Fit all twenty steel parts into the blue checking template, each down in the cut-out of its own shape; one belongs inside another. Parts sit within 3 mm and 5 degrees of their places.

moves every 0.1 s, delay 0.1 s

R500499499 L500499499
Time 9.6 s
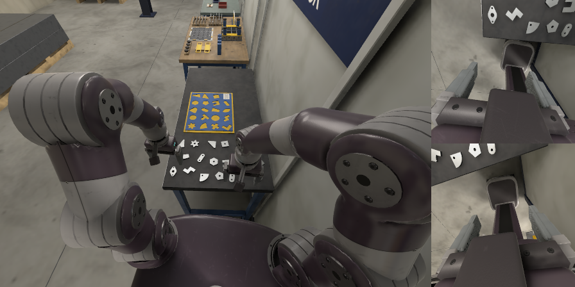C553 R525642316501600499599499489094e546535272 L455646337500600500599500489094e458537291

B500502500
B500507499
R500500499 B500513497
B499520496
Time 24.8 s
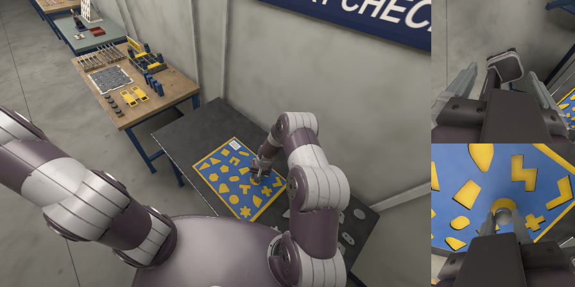C553 R556709350500600500598500480033e555586327 L396673301500600500563500578094e420551289

R500509498
R501505499
R501504498
R501503499
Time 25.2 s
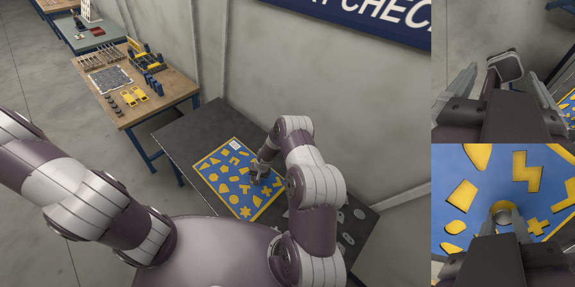C553 R555713350500600500598500480033e555590328 L396673301500600500563500578094e420551289

R501502499
R501501499
hold
hold
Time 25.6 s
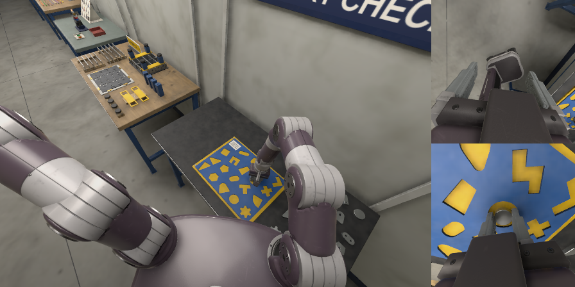C553 R556715350500600500598500480033e555591328 L396673301500600500563500578094e420551289

hold
hold
R501500499
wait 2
R501500499500500500510
hold
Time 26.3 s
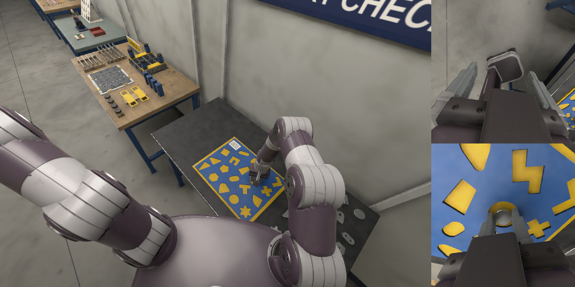C553 R556715350500600500598500480033e555591328 L396673301500600500563500578094e420551289

hold
hold
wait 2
R501496499
R501491499
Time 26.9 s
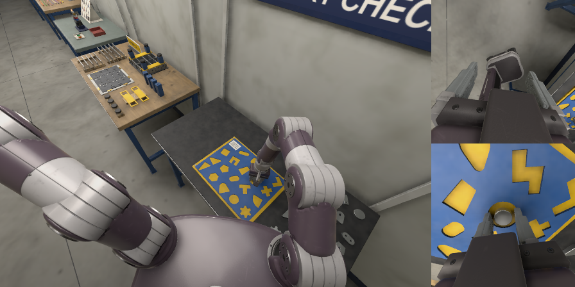C553 R556715350500600500598500480043e555591328 L396673301500600500563500578094e420551289

R503486499
R508483500
R523483504
R539485507500500500531
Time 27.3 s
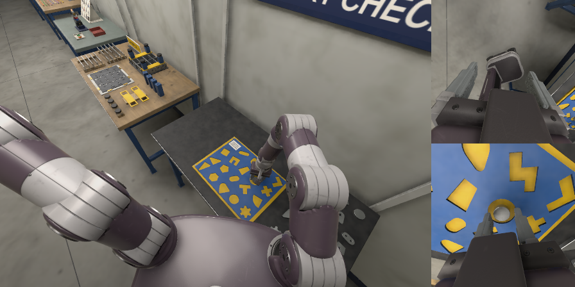C553 R557710350500600500598500480043e556587327 L396673301500600500563500578094e420551289

R554489510
R563494512
R567498513
R568500512
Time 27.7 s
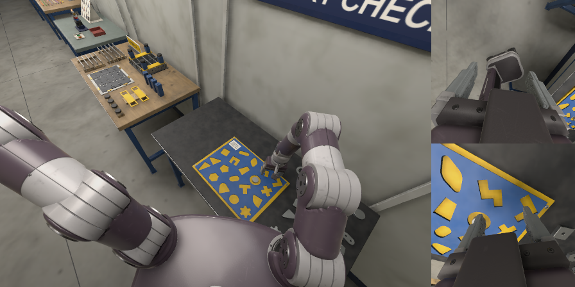C553 R577705354499600500598501481074e571585325 L396673301500600500563500578094e420551289

R568502512500500499500
R567504512
R563505512
R556506510
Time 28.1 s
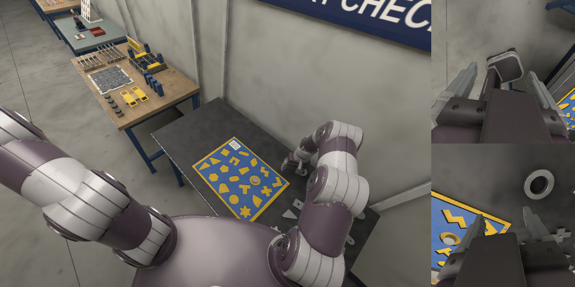C553 R605706360499600500598501481074e587593324 L396672301500600500563500578094e420551289

R539505507
R522502503
R509500501
hold
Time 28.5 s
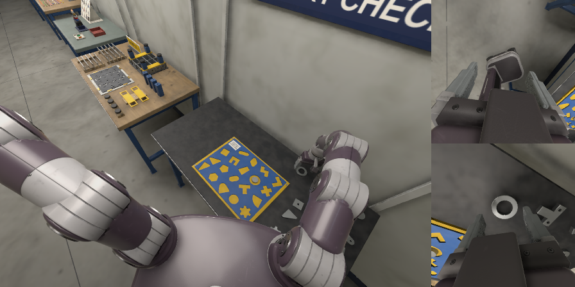C553 R622708364499600500598501481074e595602322 L396672301500600500563500578094e419551289

hold
hold
hold
hold
hold
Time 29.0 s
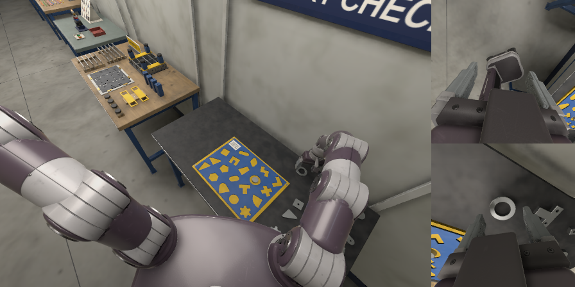C553 R623708364500600500598500481074e596603322 L396672301500600500563500578094e420551289

R499499500
hold
hold
hold
R500506499
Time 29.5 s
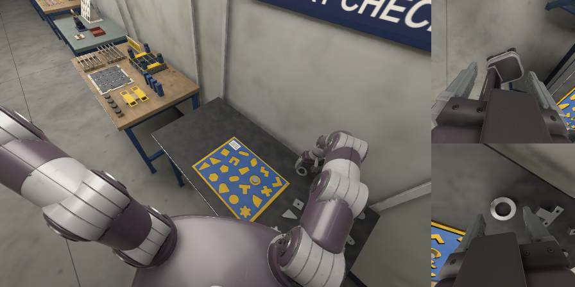C553 R623708364500600500598500480074e596603322 L396672301500600500563500578094e420551289

R500512499
R499516499
R500516499
R500512499
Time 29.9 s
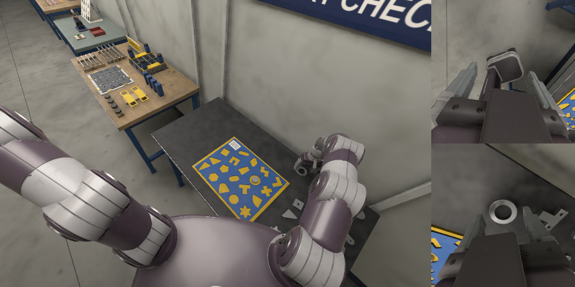C553 R622713364500600500598500480074e596607322 L396672301500600500563500578094e420551289

R500507499
hold
hold
R500498500500500500474
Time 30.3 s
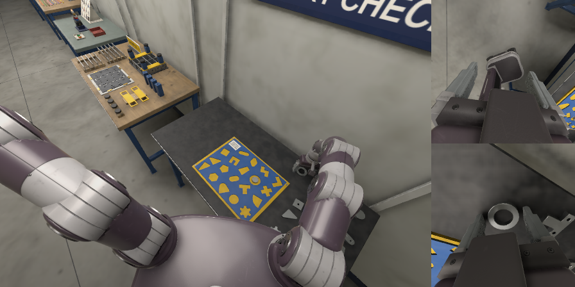C553 R622717364500600500598500481074e596611323 L396672301500600500563500578094e420551289

R500499499
hold
hold
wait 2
R500494499
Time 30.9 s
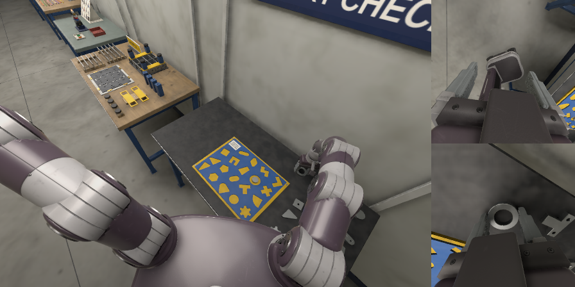C553 R622717364500600500598500480057e596611323 L396672301500600500563500578094e420551289

R500489499
R498481499
R493477498
R478476496
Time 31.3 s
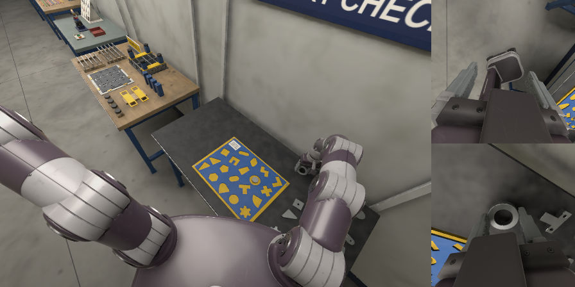C553 R622713364500600500598500480057e595606322 L396672301500600500563500578094e420551289

R461479493
R447485490
R438491488
R434496487
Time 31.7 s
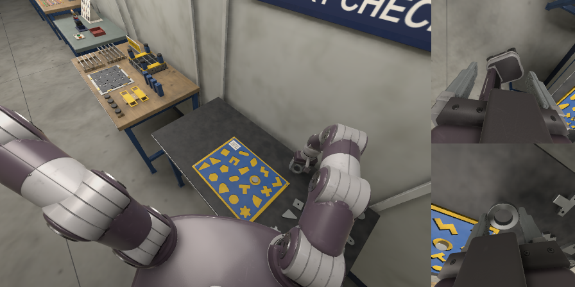C553 R608705362500600500598500481057e588593323 L396672301500600500563500578094e420551289

R433498487
R433500487
R434502487
R438504488
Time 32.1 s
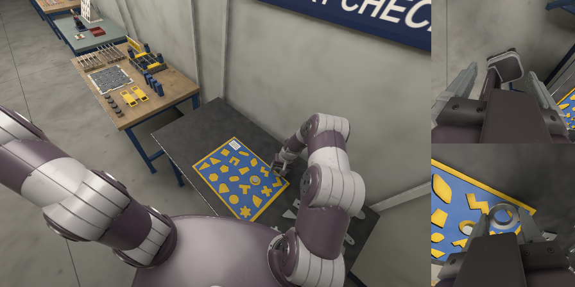C553 R580704356501600500598499480057e572585325 L396673301500600500563500578094e420551289

R445504489
R462503491
R479501495
R492501498
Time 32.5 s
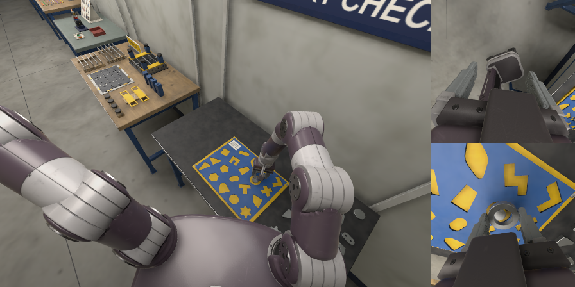C553 R558706352501600500598499481057e557584326 L396673301500600500563500578094e421551289

R498500499
R500499499
hold
hold
